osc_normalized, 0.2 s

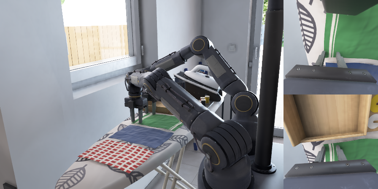R 569 -273 937, 1 0 -100, -100 4 -1, 36. L 577 -137 936, 0 0 -100, -100 5 0, 36. Base. Camera -66 877 1399, 49 -83 -26, -86 -50 -5

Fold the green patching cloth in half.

[-0.003, 0.000, -0.021, 0.000, 0.000, 0.000, 0.35, 0.002, -0.002, -0.026, 0.000, 0.000, 0.000, 0.35, 0.000, 0.000, 0.000]
